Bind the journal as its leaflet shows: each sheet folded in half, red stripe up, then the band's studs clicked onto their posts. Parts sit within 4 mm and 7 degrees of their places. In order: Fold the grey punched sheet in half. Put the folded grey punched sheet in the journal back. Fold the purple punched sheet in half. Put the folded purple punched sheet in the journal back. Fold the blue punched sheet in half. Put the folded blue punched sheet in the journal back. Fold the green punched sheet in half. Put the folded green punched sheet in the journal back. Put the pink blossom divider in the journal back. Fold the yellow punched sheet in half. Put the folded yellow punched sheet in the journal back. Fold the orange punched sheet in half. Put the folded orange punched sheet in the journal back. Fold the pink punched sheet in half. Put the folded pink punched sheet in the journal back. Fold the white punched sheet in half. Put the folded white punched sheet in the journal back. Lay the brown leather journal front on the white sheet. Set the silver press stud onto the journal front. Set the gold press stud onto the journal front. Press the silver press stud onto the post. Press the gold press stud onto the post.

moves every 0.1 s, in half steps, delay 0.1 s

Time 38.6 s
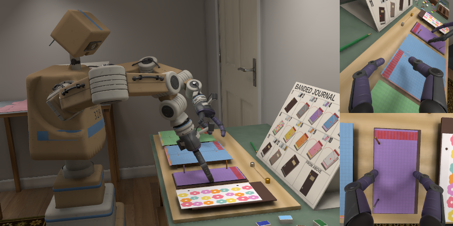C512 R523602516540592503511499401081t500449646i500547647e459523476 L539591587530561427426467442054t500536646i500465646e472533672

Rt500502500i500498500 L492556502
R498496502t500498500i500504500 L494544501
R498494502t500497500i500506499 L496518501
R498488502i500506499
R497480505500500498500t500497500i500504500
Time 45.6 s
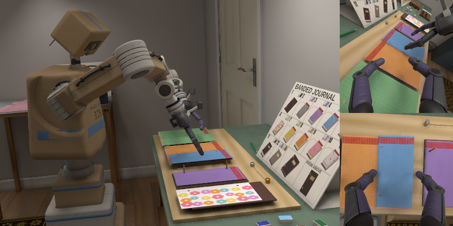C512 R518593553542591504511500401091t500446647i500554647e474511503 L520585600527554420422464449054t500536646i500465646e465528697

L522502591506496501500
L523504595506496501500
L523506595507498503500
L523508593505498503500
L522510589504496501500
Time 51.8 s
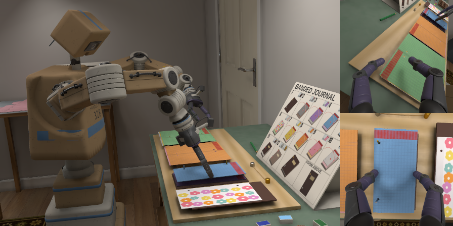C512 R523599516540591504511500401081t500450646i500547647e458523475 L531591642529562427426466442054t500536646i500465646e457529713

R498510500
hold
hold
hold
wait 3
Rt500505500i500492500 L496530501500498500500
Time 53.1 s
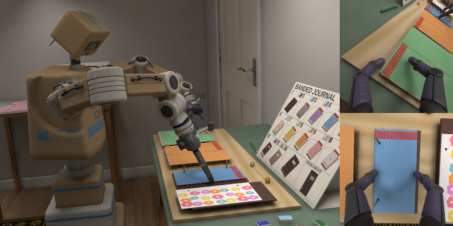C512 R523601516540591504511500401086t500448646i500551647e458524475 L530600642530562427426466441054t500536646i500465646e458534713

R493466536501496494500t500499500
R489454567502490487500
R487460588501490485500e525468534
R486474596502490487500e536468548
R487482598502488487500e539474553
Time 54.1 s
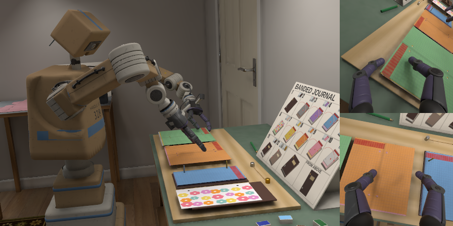C512 R518590561559579516528498404090t500446646i500553647e474511502 L530600642530562427426466441054t500536646i500465646e458534712

R485504601503490485500
R485510597501488485500
R485526591501488484500
R487538578503490485500
R492534542502494491500e513528555
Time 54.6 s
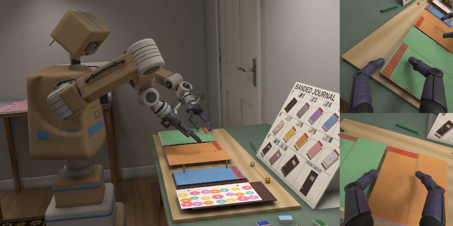C512 R515595585566572522536495407090t500446646i500553647e482514531 L530600642530562427426466441054t500536646i500465646e458534712

R494524513
R498510498
hold
hold
L491498498
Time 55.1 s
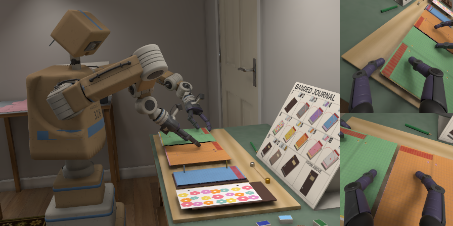C512 R514599589568569524538495408090t500446646i500553647e482516534 L530600642530562427426466441054t500536646i500465646e458534712

L487500496
L489498498
L494494499
Rt500501500 L496488499
L498484498
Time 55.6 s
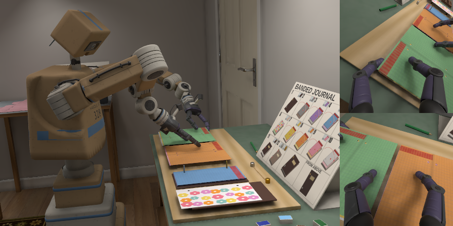C512 R514599589568569524538496408090t500446646i500553647e482516534 L528600642530561427426466441054t500536646i500465646e457533714

Rt500501499 L496480503
L495476507
L493474514e491478506
L487472517e489482508
L480470494e491482506
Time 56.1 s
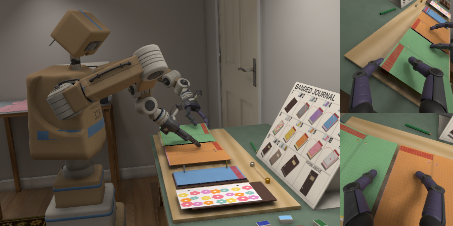C512 R514599589568569524538495408090t500447645i500553647e482516534 L527594645530561427426466441054t500536646i500465646e454529716

R497500496t500500501 L477472468
L484482471
hold
hold
hold
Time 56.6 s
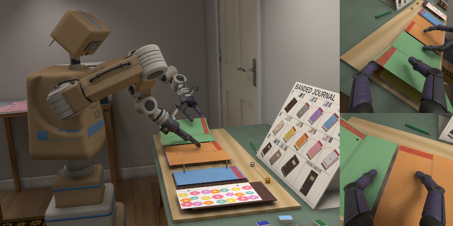C512 R514599589568569524538496408090t500447646i500553647e482516534 L524591640530562427426466441054t500536646i500465646e454526716

L470472483498504498500
L440448465493506497500
L430444447491506496500
L436454435489506496500
L446470423489508496500
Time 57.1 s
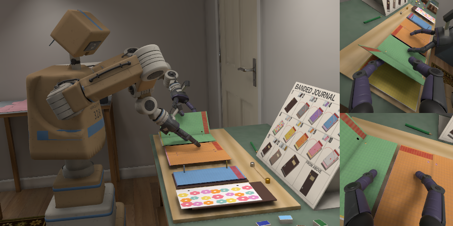C512 R514599589568569524538496408090t500447646i500553647e482516534 L510580628529555422423465447054t500536646i500465646e449523720

L453484418489508496500
L466502421489508498500
L476516429489506498500
L485526446491504498500
L488530460493504497500
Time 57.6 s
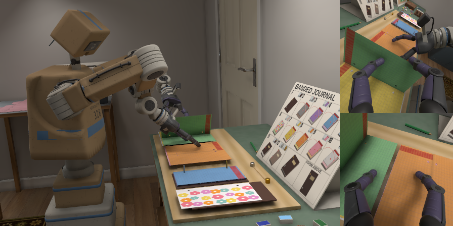C512 R514599589568569525538496408090t500447646i500553647e483516534 L503583609525548416419462455055t500536646i500464646e456528713

R497496496 L493522477e517518482
R499492494 L496510491
R502490477 L500506498
R501488455 L498514500
R505484434498508509500 L498522498
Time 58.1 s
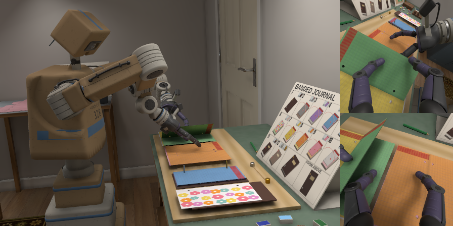C512 R515597582567570523537495407090t500447646i500553647e482515528 L503588607525547415419462456054t500536646i500465646e458531711

R509482423498516519500 L498528498
R511478431497518525500 L498530500
R510474445497518525500 L498530500
R503482473499512515500 L498522500
R500490492 L498518500
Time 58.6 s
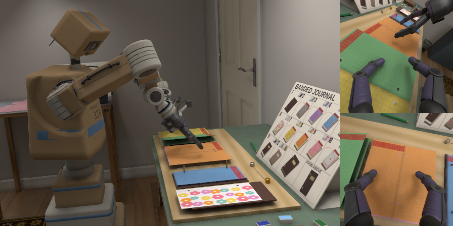C512 R517593568557581514525499403090t500447646i500553647e478511512 L503595607525547415419463456054t500536646i500465646e460536711

hold
L498498500
L496484503
R497496505 L498468509
R491492536499504504500 L500454531
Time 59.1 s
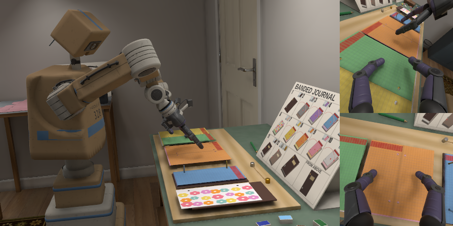C512 R517593569556581513525499403090t500447646i500553647e478511513 L503592609525547415419463456054t500536646i500465646e459535712

R486486572498508511500 L505446556502500500500
R482486593498510513500e504482603 L519456574504498501500
R482490595498510513500 L533470575509494504500
R483496591500508512500 L550486568511494504500
R483500589500508512500e487500596 L561496561511494504500e503482493
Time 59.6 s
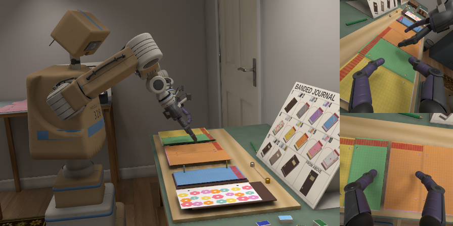C512 R513591594547588507516500401090t500447646i500553647e478507538 L512585628527552419421464450054t500536646i500465646e451528719

R483504591498510513500e476498603 L569506558511492504500
R484506583500508510500e476508594 L568512554513492504500
R489504549501504506500e488512551 L565524548513494504500
R495500515 L559530539511494502500
L534520520506494501500
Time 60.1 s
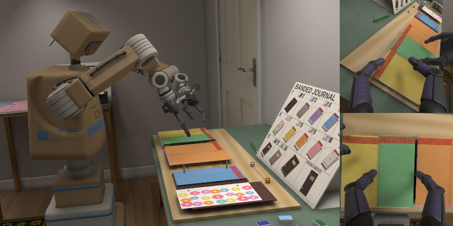C512 R510593608541591504511500401090t500447646i500553647e473508556 L528590641529560426425466443054t500536646i500465646e456528714

L509504504
L498498500502498500500
hold
hold
hold
hold
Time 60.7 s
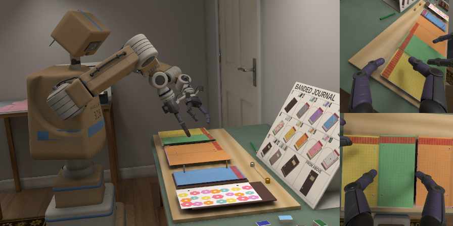C512 R510592608542591505511500401090t500447646i500553647e474508556 L530591642530562427426466441054t500536646i500465646e456528713

R499498494
hold
hold
R497498496
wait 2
R500520498
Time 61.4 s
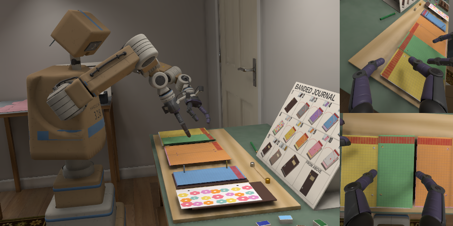C512 R510593608542591505511500401090t500447646i500553647e474508555 L530591642530561427426466441054t500536646i500465646e456528713

R500538498
R500532498
R498516498
hold
R497500496
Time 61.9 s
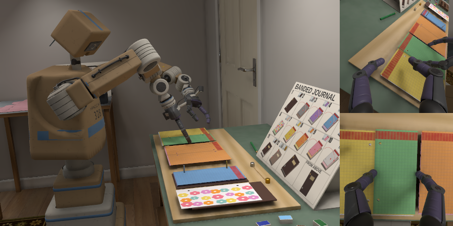C512 R511599608542591505511500401090t500447646i500553647e475512557 L530591642530562427426466441054t500536646i500465646e456528713

hold
hold
Rt500512500i500489500
hold
Ri500489500
Rt500497500i500499500
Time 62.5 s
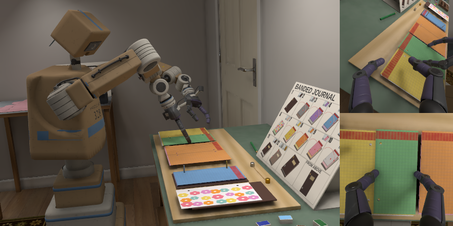C512 R511599608542591505511500401081t500451646i500549647e476512556 L530591642530561427426466441054t500536646i500465646e456528713

Rt500501500i500493500
Rt500504500i500489500
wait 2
R498498498
R498494498
R498488498
R498478498
R499470494
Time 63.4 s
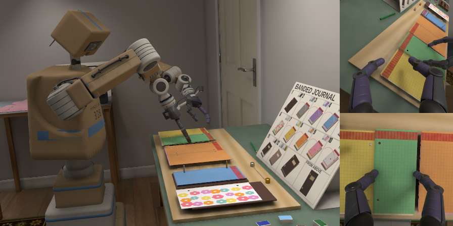C512 R511598608542591505511500401081t500450646i500548647e475511556 L530591642530561427426466441054t500536646i500465646e456528713

R500466488
R501470465
R506478429
R510488404
R512494396
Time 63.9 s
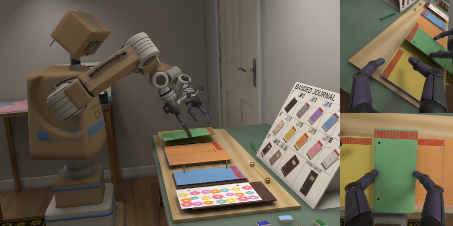C512 R512591595542591505512500401081t500450646i500547647e476506542 L530591642530561427426466441054t500536646i500465646e456528713

R512496396
R510498398
R509498400
R510498398e486502411
R510498398
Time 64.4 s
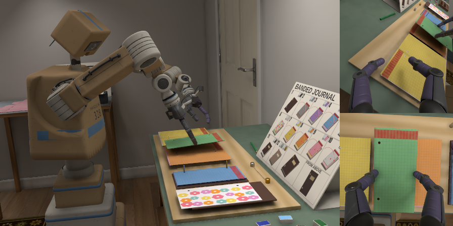C512 R516591567542591505512500401081t500450646i500547647e476505515 L530591642530561427426466441054t500536646i500465646e456528713

R511498400
R510500398
R512500398
R512500398
R510500398
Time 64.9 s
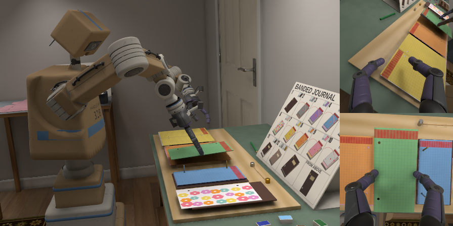C512 R520591539542591505512501401081t500450646i500547647e467511490 L530591642530562427426467441054t500536646i500465646e456528713

R511500400e457526435
R511502402e456524443
R508504417
R502502449
R500500478
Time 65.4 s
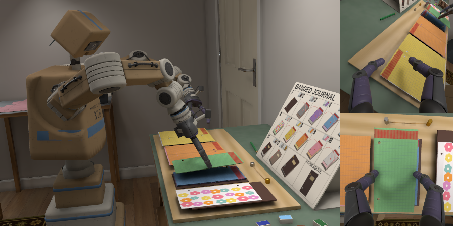C512 R522593516542591506512501401081t500450646i500547647e456518476 L530591642530562427426467441054t500536646i500465646e456528713

R499498494
hold
hold
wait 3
R499496504
R499496506
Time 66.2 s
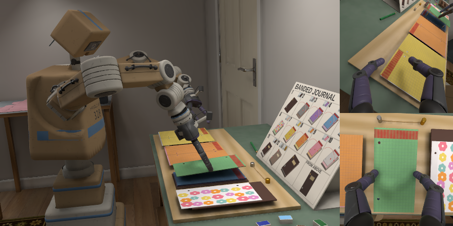C512 R522593516542591505511500401081t500450646i500547647e456518475 L530591642530562427426467441054t500536646i500465646e456528713

hold
R496496501
hold
hold
R498498500499502504500
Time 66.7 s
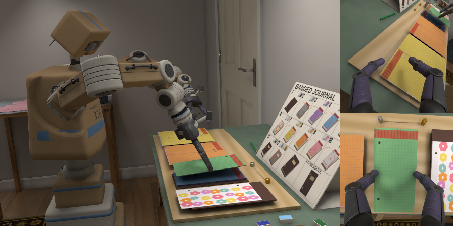C512 R522593516542591505511500401081t500450646i500547647e456518476 L530591642530562427426467441054t500536646i500465646e456528713

R500500498498502509500
R500502500497500507500
R498506500498500502500
R498510500
R498514500
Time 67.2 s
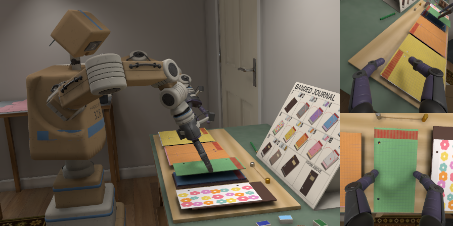C512 R523594516538593503510499401081t500450646i500547647e458518478 L530591642530562427426467441054t500536646i500465646e456528713

R496516501e510520500
R496516501
R498516500
R498516500
R498510500
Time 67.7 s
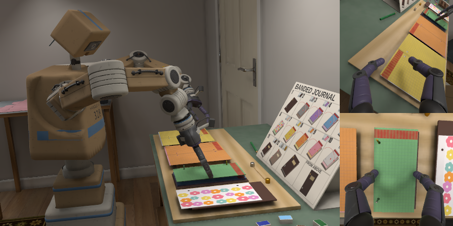C512 R522600516538593503510499401081t500450646i500547647e459521477 L530591642530562427426467441054t500536646i500465646e456528713

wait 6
Rt500505500i500491500
Rt500502500i500497500
Rt500497500i500504500
Rt500495500i500507500
Rt500494500i500508500
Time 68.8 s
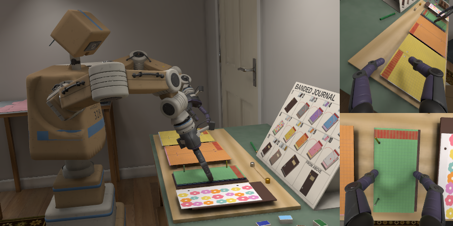C512 R522601516538593503510499401085t500448646i500550647e459522477 L530591642530562427426467441054t500536646i500465646e456528713

Rt500495500
hold
hold
hold
R498494500
R498492500
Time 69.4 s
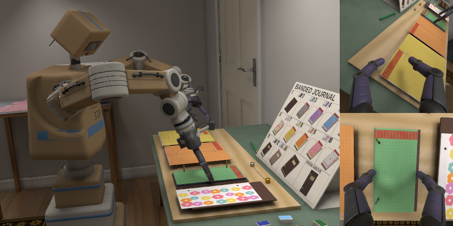C512 R522601516538593503510499401095t500443646i500555647e459522477 L530591642530562427426467441054t500536646i500465646e456528713

R498486502t500501500
R498476490
R498462458500500498500
R500458429502500498500
R501468412502500498500
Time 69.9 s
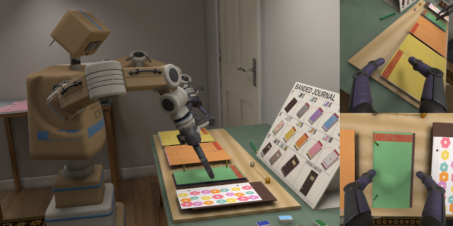C512 R523595510539592504511499401094t500444646i500555647e454522472 L530591642530562427426466441054t500536646i500465646e456528713

R499480404499500496500
R500488406499500496500
R501494404
R502502408499500496500
R499506425
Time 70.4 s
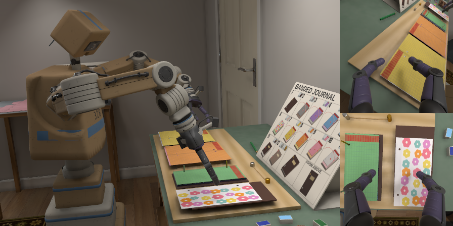C512 R524592481541591505511501401094t500444646i500555647e443529465 L530591642530562427426467441054t500536646i500465646e456528713

R498504460
R498498490
hold
hold
hold
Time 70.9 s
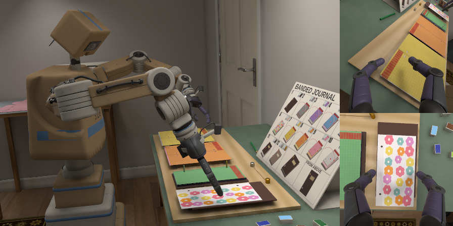C512 R524593476542591505511500401094t500444646i500555647e442530464 L530591642530562427426467441054t500536646i500465646e456528713

hold
hold
R499518504
R501536504
R501530504
R500514502
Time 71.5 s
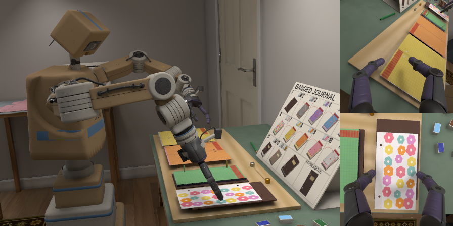C512 R524598476542591504511500401094t500444646i500555647e442532464 L530591642530562427426467441054t500536646i500465646e456528713

hold
R496500501
Ri500499500
hold
Rt500506500i500494500
Rt500512500i500488500
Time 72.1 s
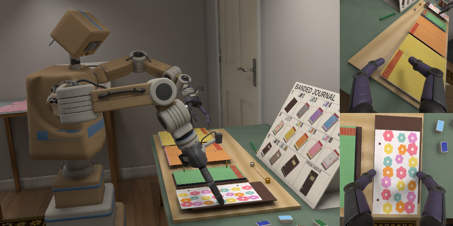C512 R524599476542591504511499401094t500445646i500555646e442532464 L530591642530562427426467441054t500536646i500465646e456528713

Ri500487500
Rt500499500i500498501
Rt500502500i500493501
Rt500505501i500489501
hold
Rt500505500
hold
R496496503
R496490503
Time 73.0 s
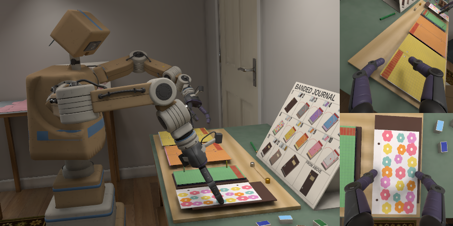C512 R524599476542591504511499401088t500447646i500552647e442532464 L530591642530562427426467441054t500536646i500465646e456528713

R498482502
R498474502
R498468509e503478505
R496466521e507480507
R495472556e516480511
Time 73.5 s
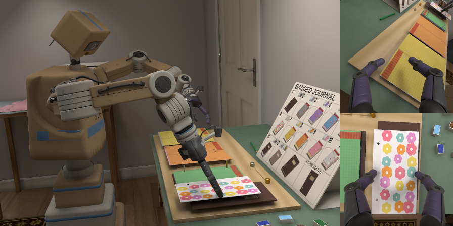C512 R524593478542591505511500401088t500447646i500551647e442529464 L530591642530562427426467441054t500536646i500465646e456528713

R494484591
R493490607
R492496612
R494504611
R494508603e551474541
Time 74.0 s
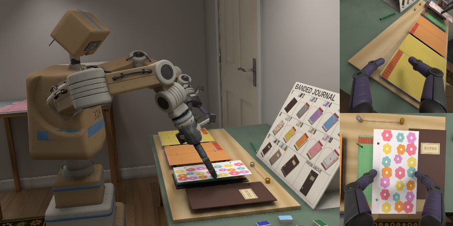C512 R523592505542591504511499401088t500447646i500551647e451523471 L530591642530562427426467441054t500536646i500465646e456528713

R494504573e537478533
R495500538e520488518
R497500515
R497498505
hold
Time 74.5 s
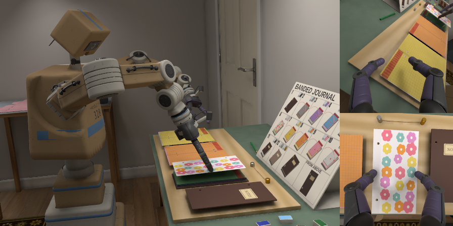C512 R522593516542591504511500401088t500447646i500551647e457520475 L530591642530562427426467441054t500536646i500465646e456528713

R498496500
hold
R500496498
R501496496498500502500
R501498496
R498500500498500500500
R496504501
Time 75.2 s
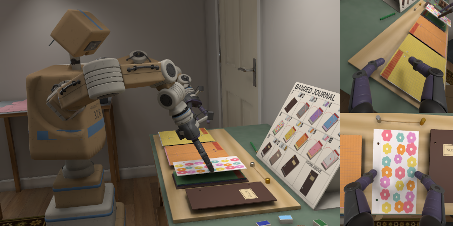C512 R523593515541591504511499401088t500447646i500551647e457519476 L530591642530562427426467441054t500536646i500465646e456528713

R498508500
R498510500
R498512500
R498514500
R496516501
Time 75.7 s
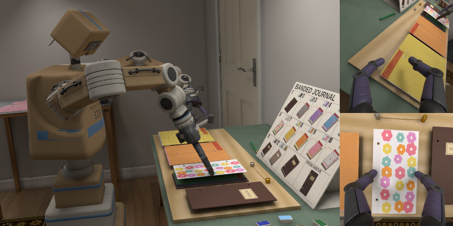C512 R523596515541591503511499401088t500447646i500551647e458521476 L530591642530562427426467441054t500536646i500465646e456528713

R496514501
R498512500
R498506500
hold
hold
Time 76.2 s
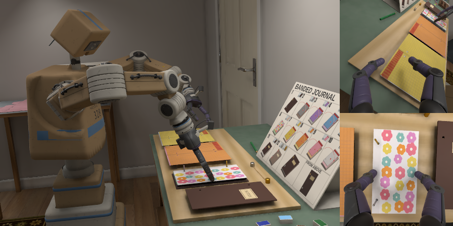C512 R523600515541591503511499401088t500447646i500551647e458523475 L530591642530562427426467441054t500536646i500465646e456528713

hold
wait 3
Ri500492500 L496528499
Rt500503500i500496500 L494556499
Rt500501500i500501500 L494546499
R498494502t500499500i500502500 L496518501
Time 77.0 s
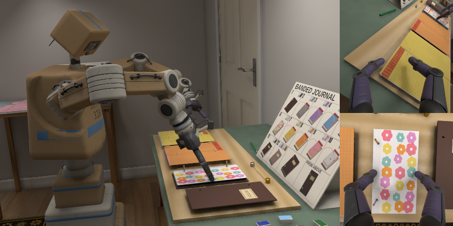C512 R523600515541591503511499401088t500447646i500551647e458523475 L529599642530562427426466441054t500536646i500465646e458532713

R496486501t500499500 L496504501
R495480507
R493468536501496494500
R489456569502490487500
R485460591501488485500e523466536
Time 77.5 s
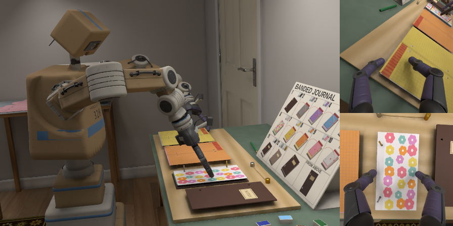C512 R522594523545589505514499401090t500446646i500553647e459519477 L529601641530562427426467441054t500536646i500465646e458533713

R485474599501488485500t500501500
R485484599504490487500
R483488601504490487500
R483492601503488485500
R483496601503488485500
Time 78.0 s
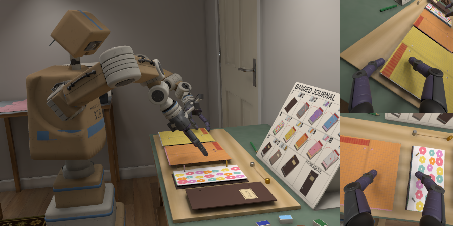C512 R519590547555583511523498403089t500447646i500553647e469512493 L529601642530562427426467441054t500536646i500465646e458533713

R483498599503488485500e539480592
R483502601503488485500
R483506601503488485500
R482514595502488487500
R484528593503488485500
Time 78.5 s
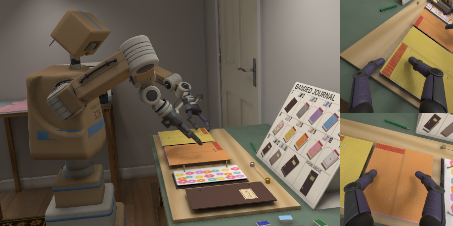C512 R515592577564574520534496406089t500447646i500553647e479509521 L529601642530562427426467441054t500536646i500465646e458533713

R487540578503490485500
R491534545502494491500
R494522513
R497510496
hold
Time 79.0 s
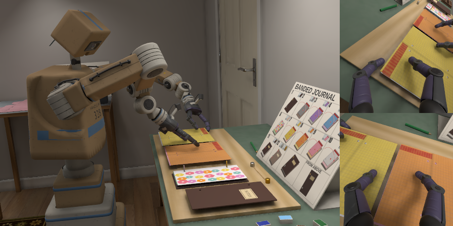C512 R513599589568569524538495408089t500447646i500553647e482515535 L529601642530562427426466441054t500536646i500465646e458533713

hold
L493498497
L489498498
L489496498
L493494497
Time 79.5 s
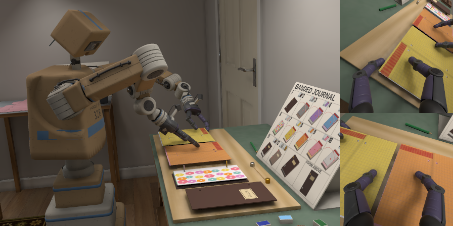C512 R513599589568569525538496408089t500447646i500553647e482516535 L528601642530561427426467441054t500536646i500465646e457533714

R497500496 L496490499
L498484498
L496480503
L495476507
Rt500500501 L493474514
